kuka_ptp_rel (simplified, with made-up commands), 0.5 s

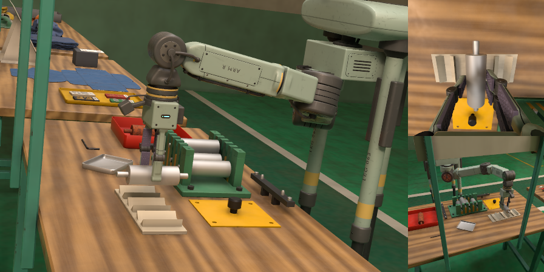R joints -63 103 85 69 79 100 -4, 769 289 92, 0 0 -100, -4 -100 0, 39. Torso joints 618. Base. Camera 1220 1562 474, -39 -90 -22, -92 37 13

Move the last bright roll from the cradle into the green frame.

PTP_REL {A1 -9.30, A2 3.99, A3 -7.33, A4 21.22, A5 -7.50, A6 1.76, A7 -13.84}
GRIP(0.5)
